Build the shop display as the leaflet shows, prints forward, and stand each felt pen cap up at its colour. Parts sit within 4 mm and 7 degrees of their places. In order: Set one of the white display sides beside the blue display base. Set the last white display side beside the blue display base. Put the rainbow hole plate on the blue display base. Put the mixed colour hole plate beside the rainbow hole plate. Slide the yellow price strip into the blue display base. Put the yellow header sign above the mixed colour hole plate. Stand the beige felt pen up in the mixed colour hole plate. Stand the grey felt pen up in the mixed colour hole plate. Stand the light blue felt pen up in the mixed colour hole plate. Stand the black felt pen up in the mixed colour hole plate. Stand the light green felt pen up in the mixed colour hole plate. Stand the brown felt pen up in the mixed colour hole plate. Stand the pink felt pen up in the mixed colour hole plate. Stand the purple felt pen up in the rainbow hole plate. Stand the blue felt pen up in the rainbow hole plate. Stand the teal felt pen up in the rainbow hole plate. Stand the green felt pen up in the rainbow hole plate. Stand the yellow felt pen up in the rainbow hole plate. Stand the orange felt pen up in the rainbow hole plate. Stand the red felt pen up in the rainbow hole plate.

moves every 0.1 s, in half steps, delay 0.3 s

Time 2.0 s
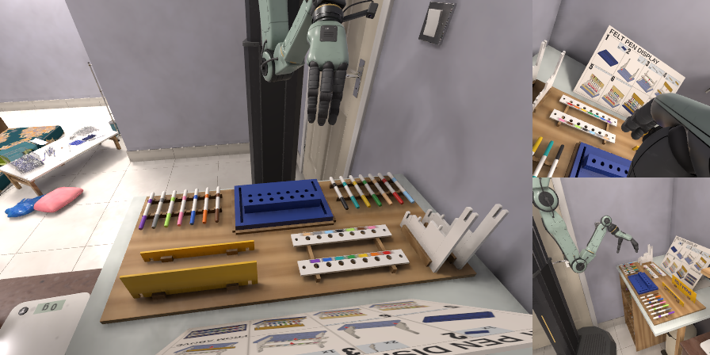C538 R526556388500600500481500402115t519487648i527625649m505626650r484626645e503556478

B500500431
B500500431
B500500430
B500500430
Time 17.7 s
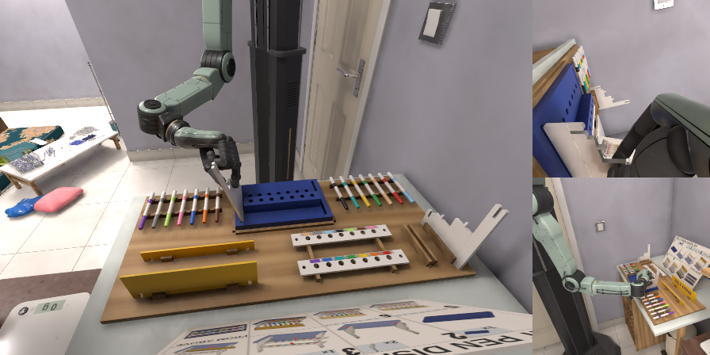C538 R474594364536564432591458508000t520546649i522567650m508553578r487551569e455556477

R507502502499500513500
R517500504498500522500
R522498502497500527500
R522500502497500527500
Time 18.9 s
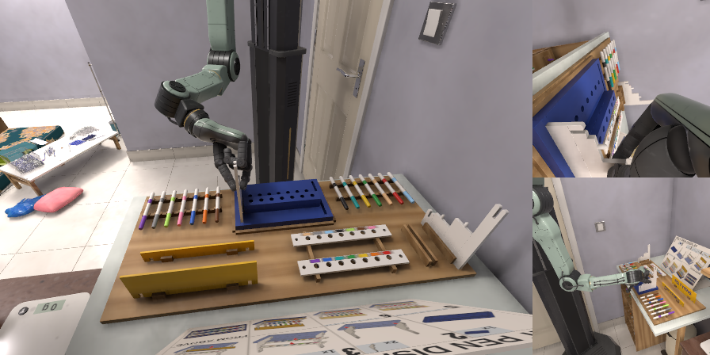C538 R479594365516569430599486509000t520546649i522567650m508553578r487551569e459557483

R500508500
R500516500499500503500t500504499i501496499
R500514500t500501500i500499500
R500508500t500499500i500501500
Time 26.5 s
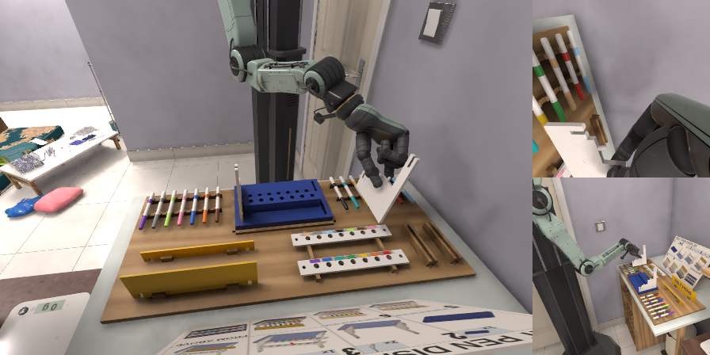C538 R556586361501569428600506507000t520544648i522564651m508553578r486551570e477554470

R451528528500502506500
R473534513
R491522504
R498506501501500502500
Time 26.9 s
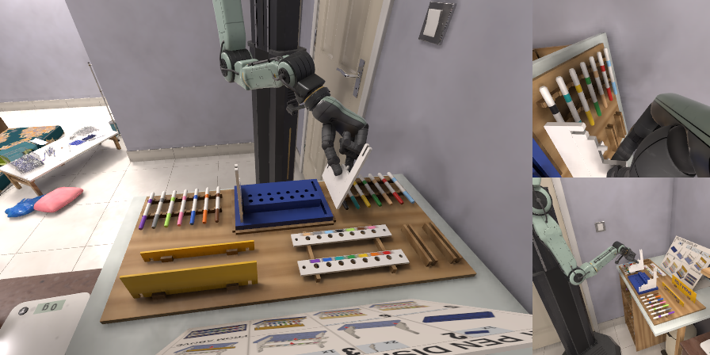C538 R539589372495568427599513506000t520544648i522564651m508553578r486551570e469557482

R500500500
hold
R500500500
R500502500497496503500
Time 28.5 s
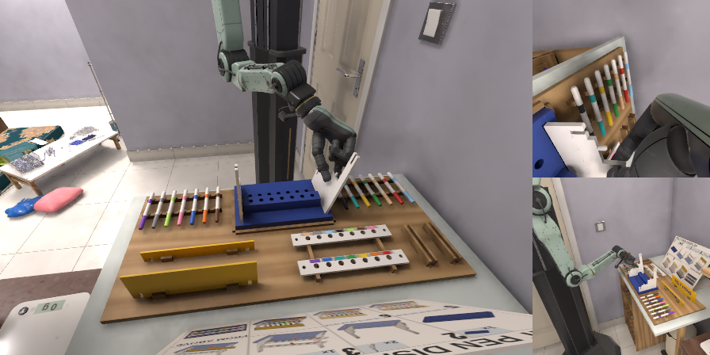C538 R537594372496568426598516509000t520544648i522564651m508553578r486551570e468557483

R478500498503500473500
R480502499503500480500
R489500498501500487500
R495500498
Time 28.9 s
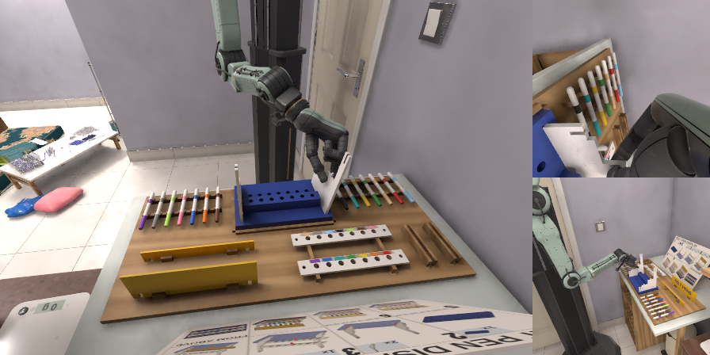C538 R534594372508569428600497509000t520544648i522564651m508553578r486551570e465558486

hold
hold
R501500502
R501502502
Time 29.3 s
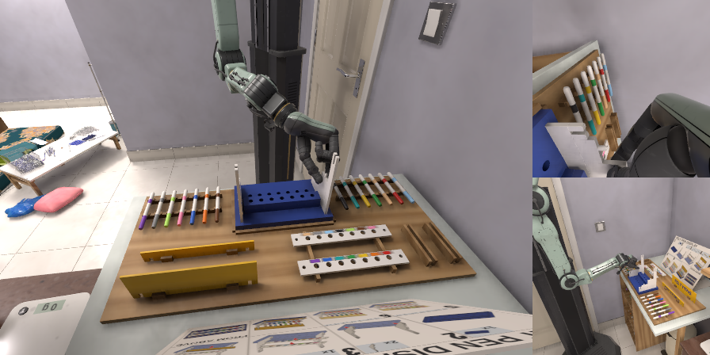C538 R532594372514569429599489509000t520544648i522564651m508553578r486551570e464558487

R498512501499500498500
R498518501t501504499i501496499
R498512501t500501500i500499500
R500504500t500499500i500501500
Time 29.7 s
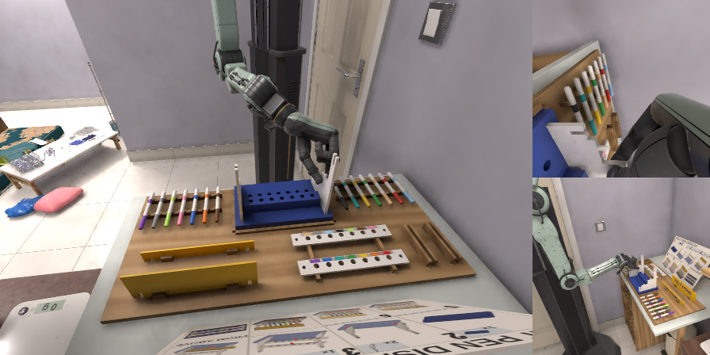C538 R532596372514569429599489509000t520544648i522564651m508553578r486551570e464558487

R500502500500498500500
R500502500t500499500i500501500
Rt501499500i500501500
Rt500495500i499504500
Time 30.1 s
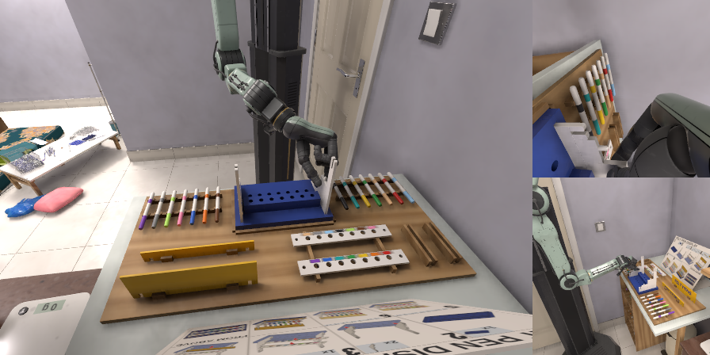C538 R532597372515568429599488510000t519542649i522566651m508553578r486551570e464558487

Rt500493500i499509499m500499505r500499504
Rm500499507r500499506
Rt500498500m500500505r500499506
R500498500m500501504r501499506
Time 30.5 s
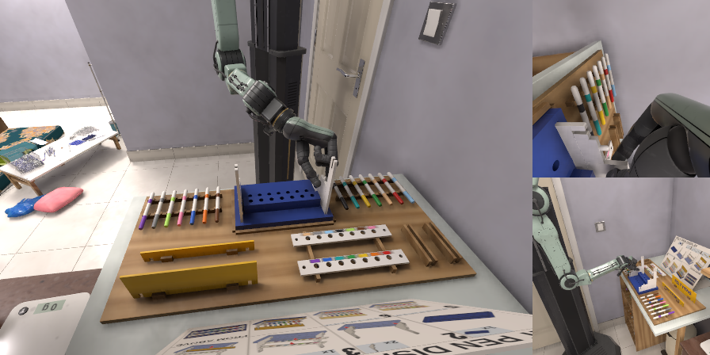C538 R532597372515568429599488510003t520538649i522569651m508553579r486551570e464558487

R496484512t500502500m500500503r501499504
R495468526501502497500m500500503
R496456517506508493500m500500503r500499501
R498450494514514491500t500498500i499502500
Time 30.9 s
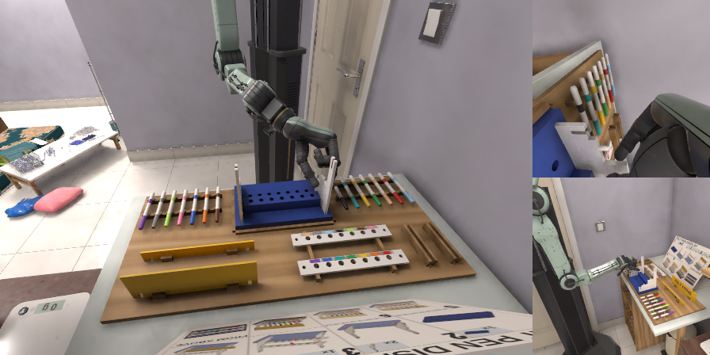C538 R531596373515568429599488510008t519536649i521575650m508553586r487549578e464558488

R500452472518520487500t500494500i499505500m500500502
R503456458521524483500t500491500i499508500
R506462453523524483500t500490500i499510500
R506466453522524485500i499507500
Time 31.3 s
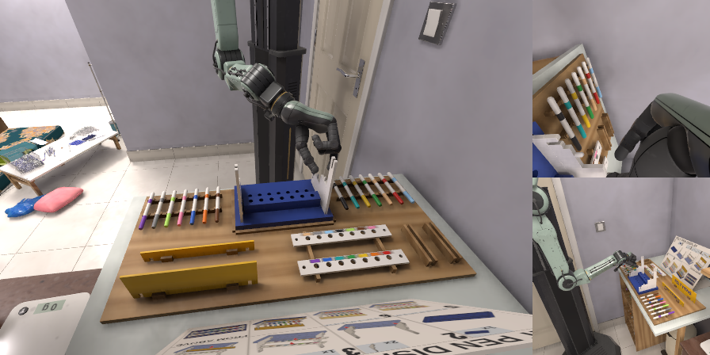C538 R531586373514573434598481499010t519535649i521577650m508553589r487548579e464558487

R504472455522526485500
R504480455522526485500
R504490454520526486500
R504500454520526486500
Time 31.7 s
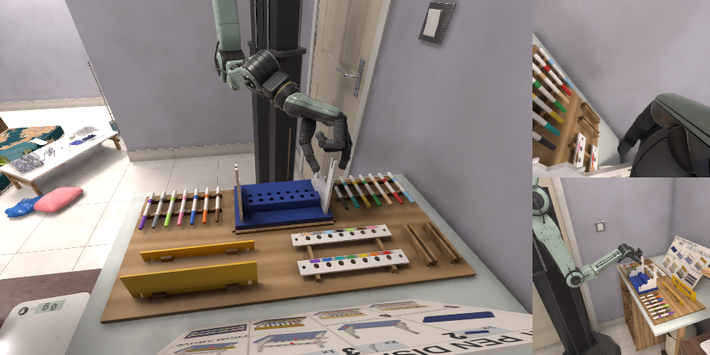C538 R532579363512583445593471476024t519526649i520586650m508553589r487548579e468556477

R506508455523526487500
R507512457521526488500
R506516459521526488500
R506518459521526488500
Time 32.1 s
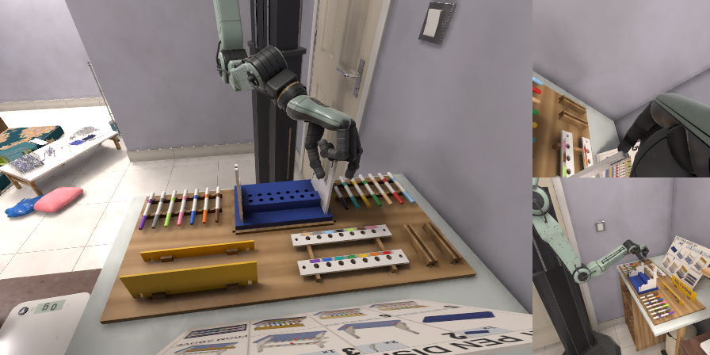C538 R533579353511590458582468453025t519526649i520587650m508553589r487548579e471554467

R506520459520526486500
R508520460520526486500
R507520461521526488500
R507520463521526488500
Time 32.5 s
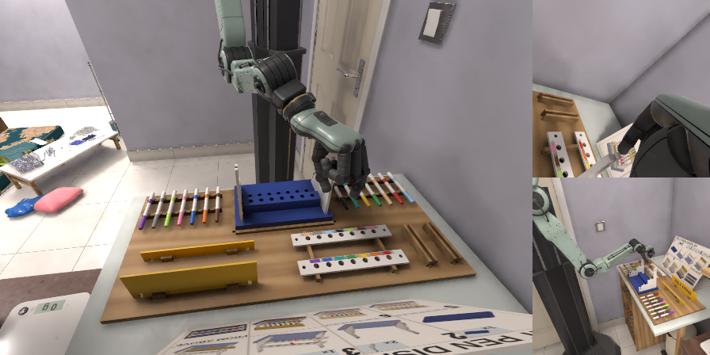C538 R534583344514595471567470433025t519526649i520587650m508553589r487548579e474551458

R508522465519526488500
R509524467519526488500
R509526467521528488500
R509526467521528488500
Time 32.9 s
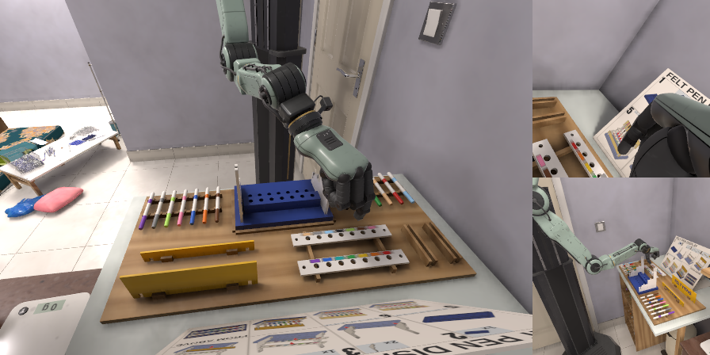C538 R536588336519597484550477416025t519526649i520587650m508553589r487548579e478546449

R508524469519526488500
R508524471519526488500
R506530472519528488500
R505536474517526489500
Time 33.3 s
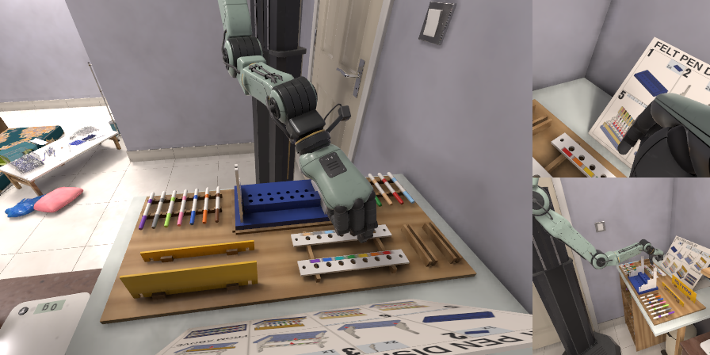C538 R538594330526596496529488405025t519526649i520587650m508553589r487548579e481540440

R504540483512518493500
R501542491507510497500
R499528498
hold
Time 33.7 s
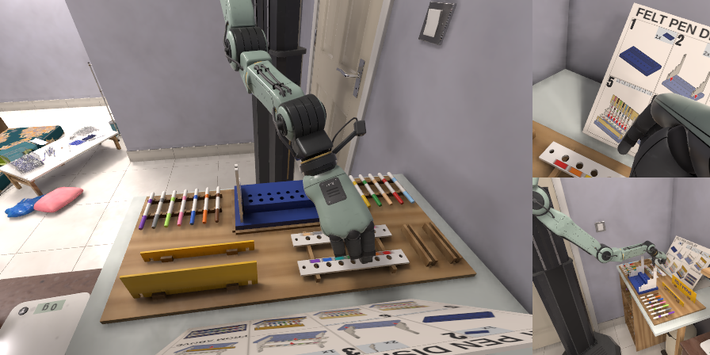C538 R540602324534594504511500401025t519526649i520587650m508553589r487548579e484534432

hold
R499516503
R498532501
R500534500
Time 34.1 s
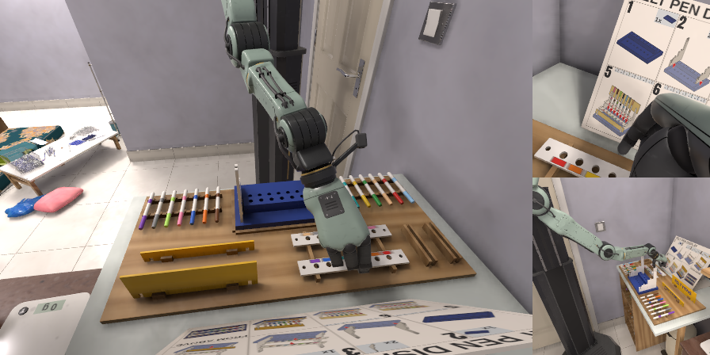C538 R540605324534594504510501400025t519526649i520587650m508553589r487548579e485532430

R500524500
R499514503
hold
R500498500
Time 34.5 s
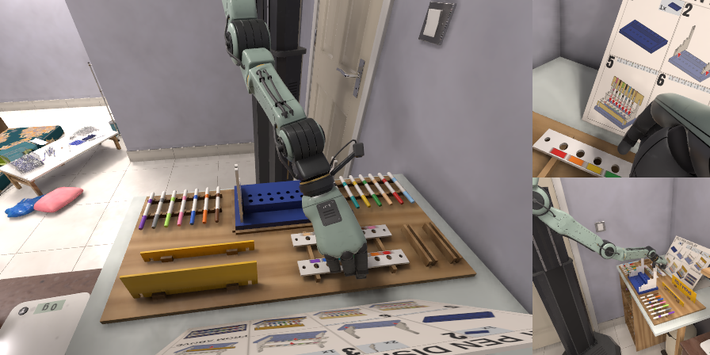C538 R540612324534594504510501401025t519526649i520587650m508553589r487548579e486530428

Rt500503500i500498500
Rt500506500i500495500
hold
Rt500504500i500495500
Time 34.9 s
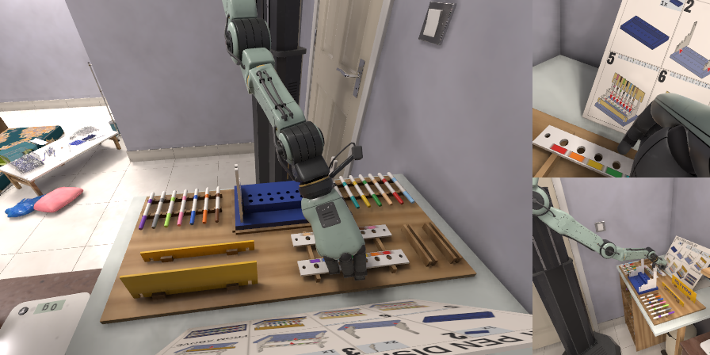C538 R540612325534594504510501400023t519527649i520586650m508553589r487548579e486530428

Rt500504500i501495500
Ri501495500
Rt500499500i500498500
Rt500503499i500495499m500500499r500500499
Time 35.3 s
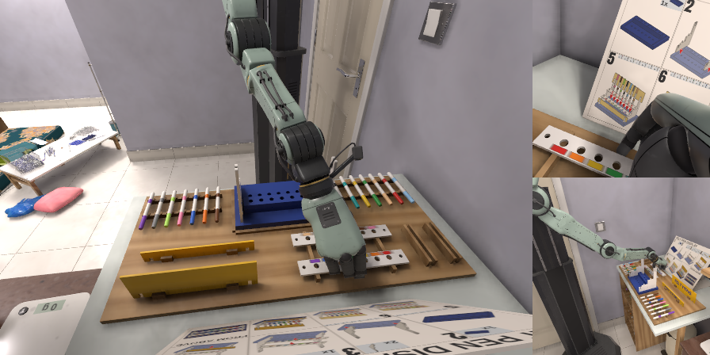C538 R540612325534594504510501400016t519532649i520581650m508553589r487548579e486530428

R500496500t501506498i501494498m500499496r500500496
R500480500
R498460501t501507499i501494499m500500496r500500496
R489448511499500498500m500500496r500500497
R481440518500500496500m500500496r500500497
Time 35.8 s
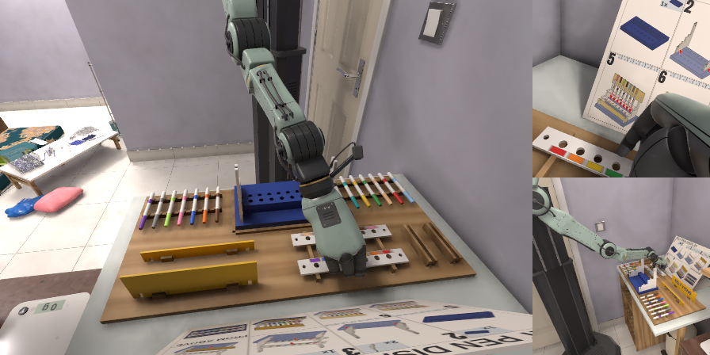C538 R540610324534594504510501400014t520532648i521579650m508552586r487548576e485531428

R474442527502498495500m500500496r500501497
R468442534502498495500
R464446540502498495500i501493498m500501497r500501498
R461440545502498493500
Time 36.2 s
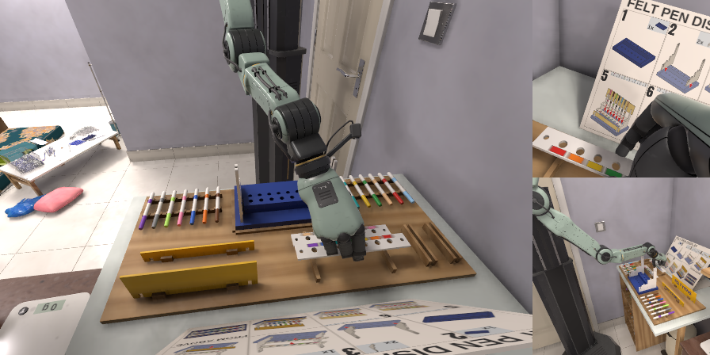C538 R537598328536593504510500400014t520533649i521579650m508552581r487548572e481538436

R458432553502498493500m500501498r500501498
R453428557502498493500
R451430562502498493500
R449440569502496495500
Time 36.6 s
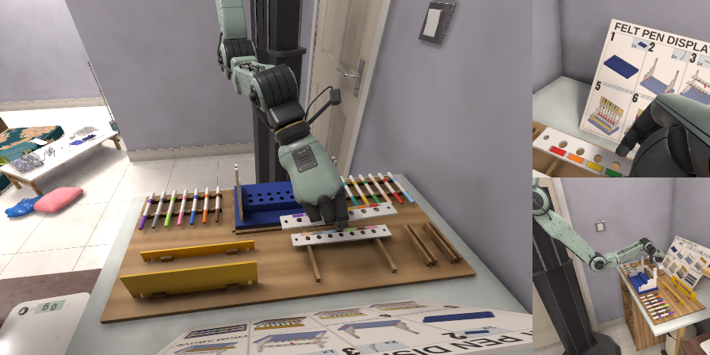C538 R528584338540592504510500401015t520532649i521579650m509553579r487550570e475546447

R452454576
R455478584502498499500
R457508589501498502500
R459540582502500506500
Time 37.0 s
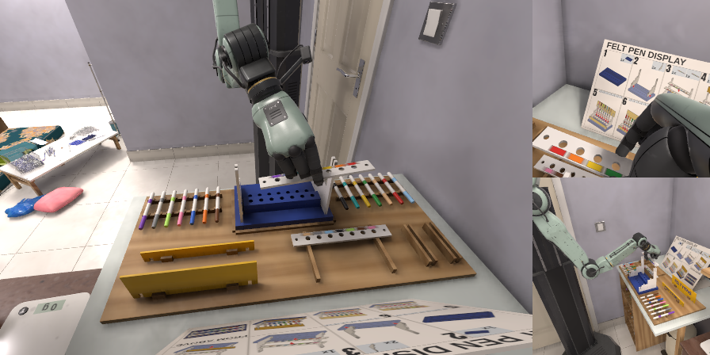C538 R517571353543590504511499401015t520532649i521579650m509553578r487550569e469552459

R462564568504502509500
R467580553502502510500
R472584543502502510500
R481574529501502508500
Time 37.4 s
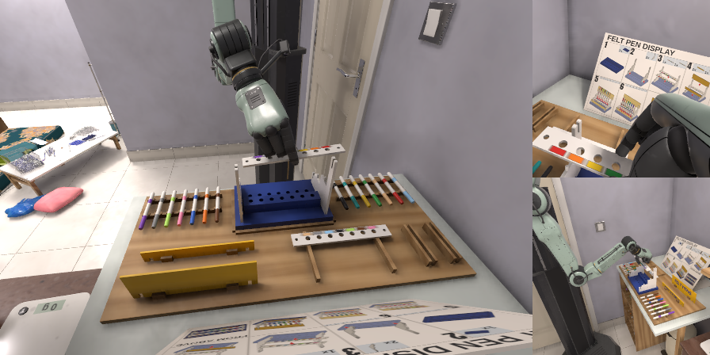C538 R507580371539592504510500401015t520532649i521579650m509553578r487550569e464557477

R491556514
R498532505501502502500
R499512503
hold
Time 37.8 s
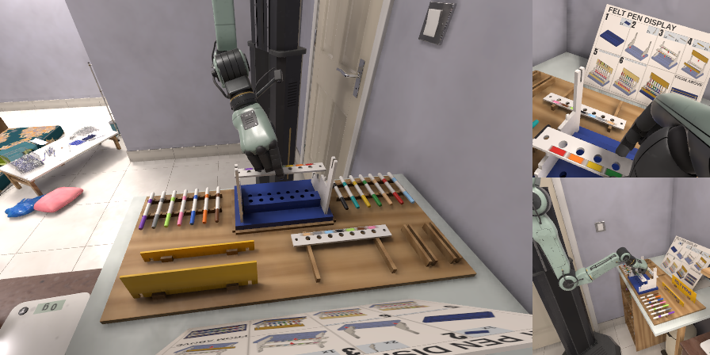C538 R503594377535594504509500400015t520532649i521579650m509553578r487550569e463558488

hold
R499500498503498501500
R499502496
R499508498
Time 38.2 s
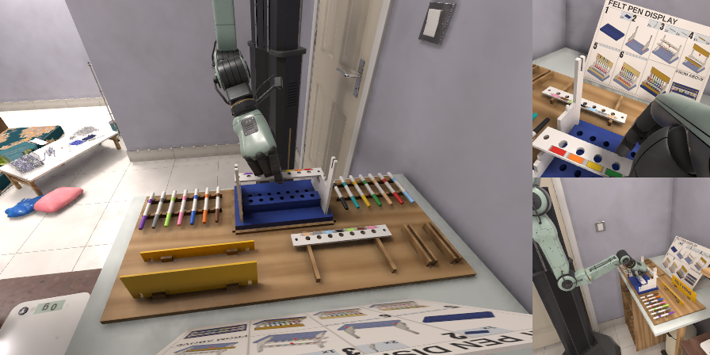C538 R503595377534594504508501400015t520532649i521579650m509553578r487550569e463558488

R500514500502500499500
R500510500
hold
hold
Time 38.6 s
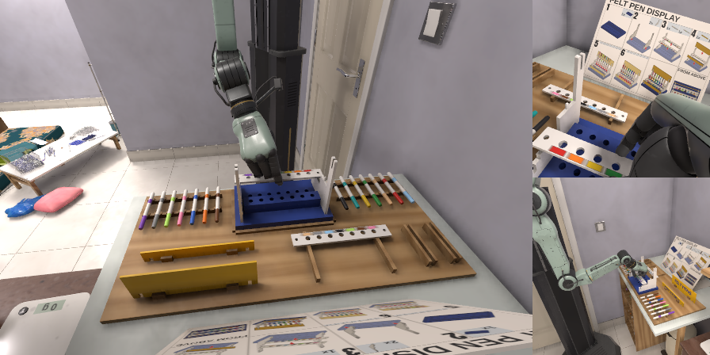C538 R503597377534594506509503400015t520532649i521579650m509553578r487550569e463558487

R500506500
R500512500t501505499i500496499
R501512502t500502500i500499500
R500506500t500499500i500501500
R500502500
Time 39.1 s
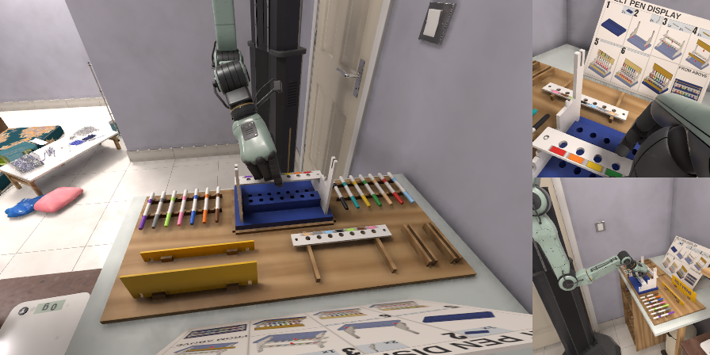C538 R503599376534594506509503400015t520532649i521579650m509553578r487550569e463558487

Rt500499500i500501500
Rt500499500i500501500
Rt500497500i500503500
Rt500495500i499504500m500499503r500499503
Rt500496500i499504500m500499507r500499506
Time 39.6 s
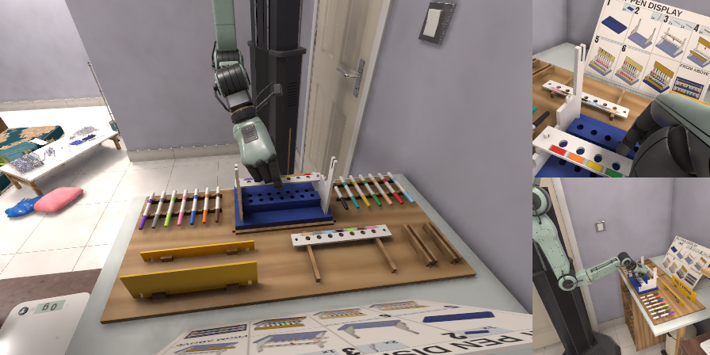C538 R503600376534594506509503400018t519530649i521581650m509553578r487550569e463558487

R497494499t500498500m499500507r500499507
R492476497m499500507r500499507
R491462488499500503500m500499504
R504466473499500509500m500500503
R523478453500498517500t500499500i500501500m500500502r500500501
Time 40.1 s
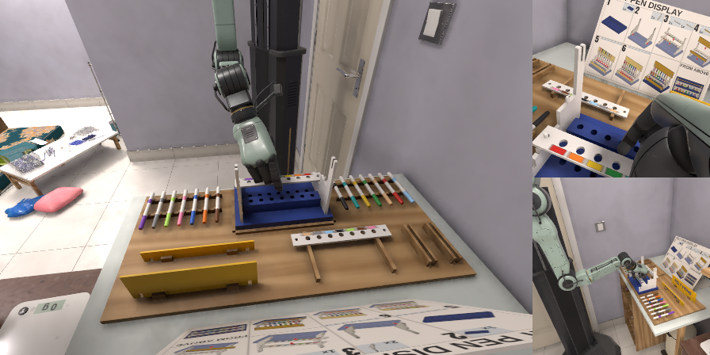C538 R503599376534594506509503400024t519526649i520586650m508553585r487549576e463558487

R541494435499498524500m500501502
R555504421498498529500
R562508416498500533500
R565508417496500534500i500499500
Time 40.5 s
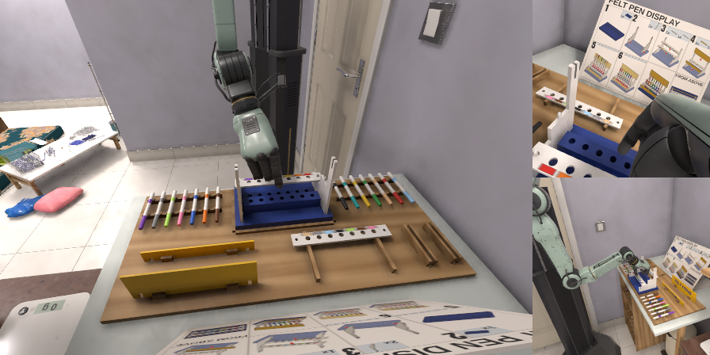C538 R505593369525597505510503401024t519526649i520587650m508552588r487548579e466556475

R563508424495500532500
R561508430494500530500
R562510444494500530500
R566514460492498531500
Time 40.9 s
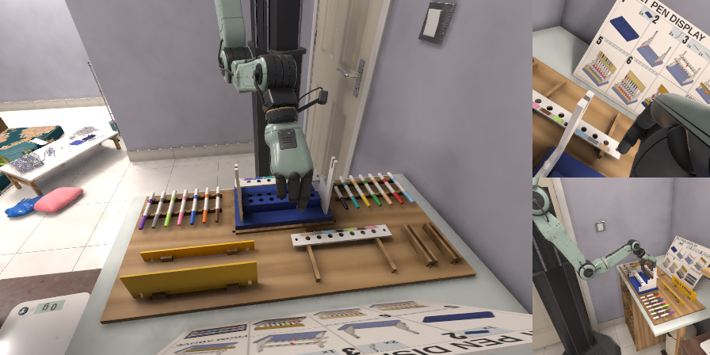C538 R517595351501600504509504401025t519525649i520587650m508553589r487548579e479549454

R568518482492498529500
R569520506489498528500
R553528516491498521500
R529538515494498511500
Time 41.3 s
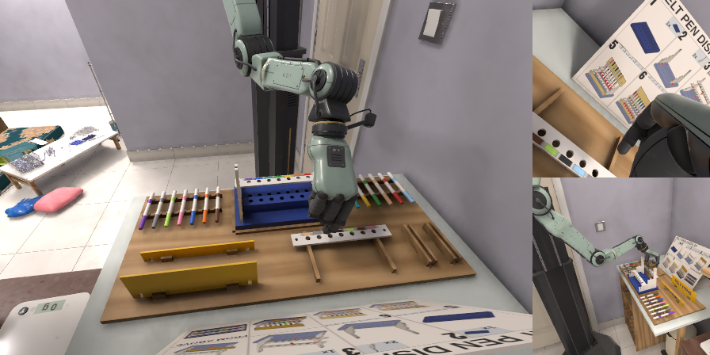C538 R530598339479598501509503400025t519525649i520587650m508553589r487548579e493538442

R511532506
hold
R498502501
R499502503500500500500
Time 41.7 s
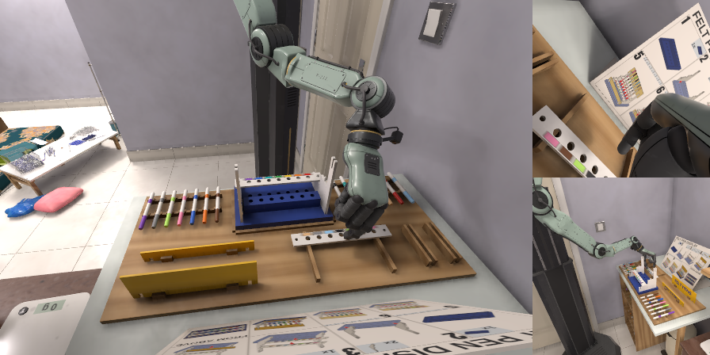C538 R539604342466594496510499401025t519525649i520587650m508553589r487548579e501535442

hold
hold
R500510500
R500526500
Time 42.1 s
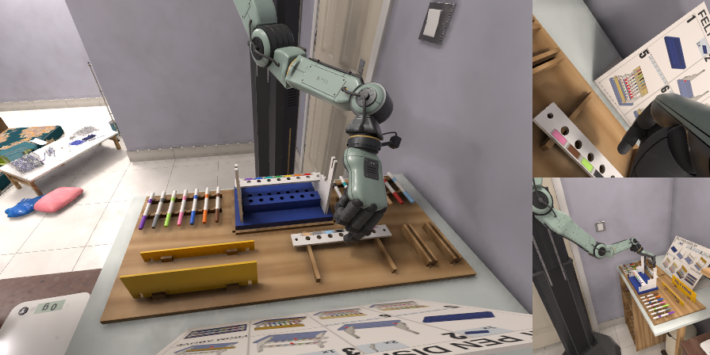C538 R539605342466594495510499401025t519525649i520587650m508553589r487548579e501535442

R500532500
R500528500
R500516500
hold
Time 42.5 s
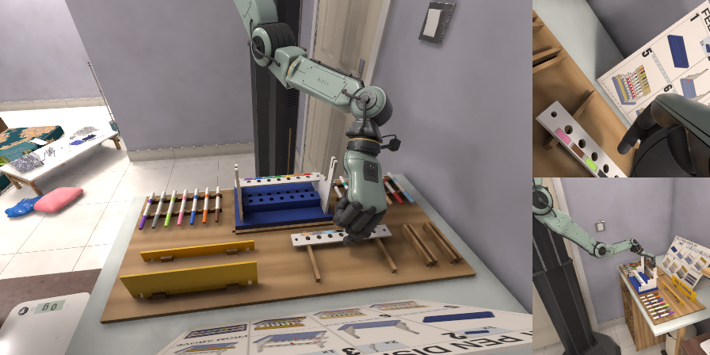C538 R539609342466594496510499401025t519525649i520587650m508553589r487548579e502533441

hold
Rt500503500i500497500
R500502500t500505500i500494500
Rt500505500i500494500
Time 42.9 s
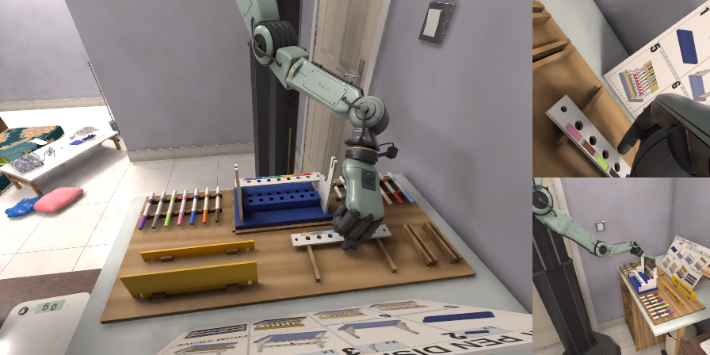C538 R540612342466594495510499401025t519525649i520587650m508553589r487548579e502533440

Rt500505500i500494500
Rt500504500i501494500
Rt500504500i501494500
Rt500502499i500496499
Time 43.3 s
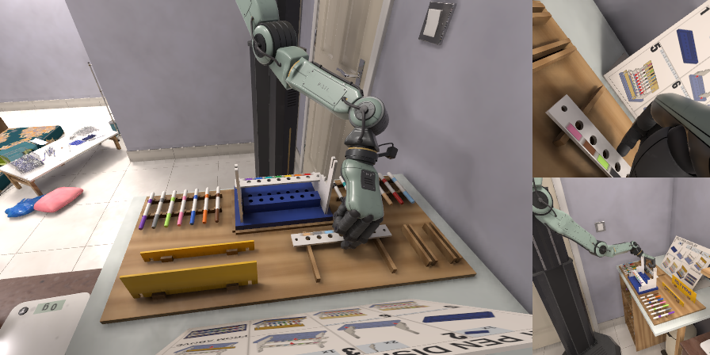C538 R540612342466594495510499401018t519530649i520581650m508553589r487548579e502533440

Rt501506498i501493498m500500497r500500498
R501494502t501507498m500499496r500500496
R501472502t501509498i501493498
R501448502m500500496r500500496
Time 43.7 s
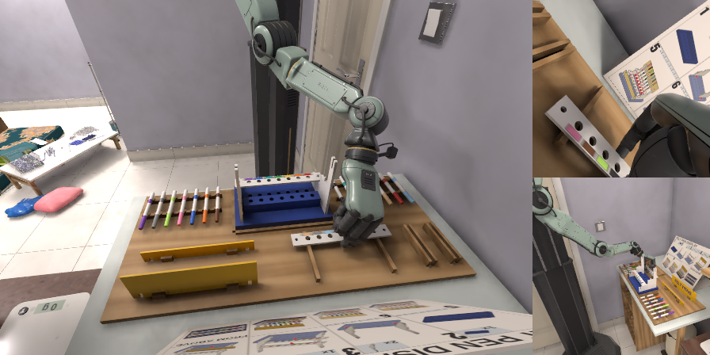C538 R540612342466594495510499401015t519531649i520578650m508553589r487548579e502533440

R503422507t501508499m500500496r500500497
R504404516t500507499m500500496r500500497
R506394521m500500496r500501497
R506396526
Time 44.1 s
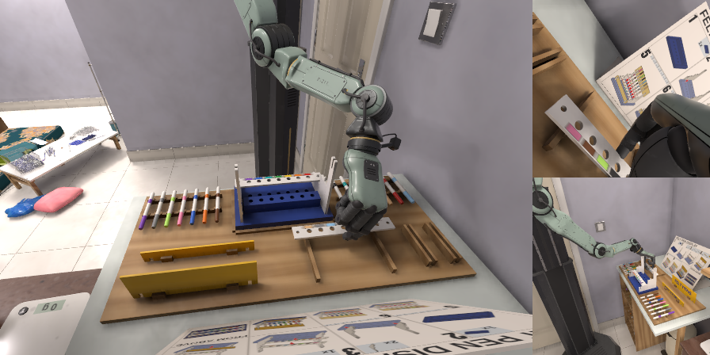C538 R540602343466594495510498401014t520532648i521578650m508552584r487548574e500536443

R501396532
R490404540m500501498r500501498
R470424550
R452450559502500499500
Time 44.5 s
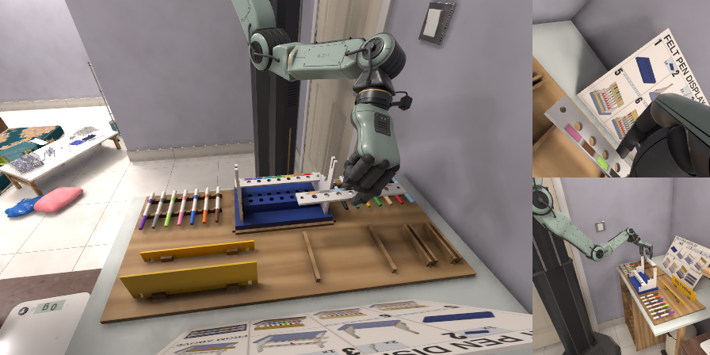C538 R541579348467594494510498401015t519531649i520578650m508552580r487549571e499539447

R433484564
R419512561
R413538546
R413554529501502504500
